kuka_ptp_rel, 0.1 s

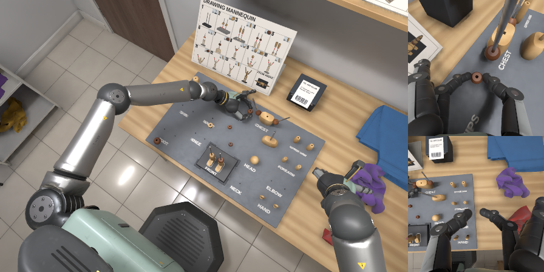R joints 136 64 -120 113 -72 0 -131, 586 -358 265, 51 1 -86, -1 -100 -1, 13, tips 0 -16 144, 23 102 129, 0 15 146, -23 99 132. L joints 93 18 -130 64 -4 20 -173, 752 -1 33, 35 -65 -67, -88 -47 -1, 18, tips 0 20 145, 23 -87 141, 0 -16 147, -23 -90 140. Torso joints 649. Base. Camera 304 -163 1049, 22 25 -94, 55 -83 -9

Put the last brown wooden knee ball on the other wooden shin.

R: GRIP(13.5)
L: PTP_REL {A1 1.77, A2 0.75, A3 0.18, A4 2.41, A5 -1.00, A6 -1.03, A7 0.80}
L: GRIP(3.5)
L: SET_index({index_x 0.0, index_y -1.7, index_z -1.0})
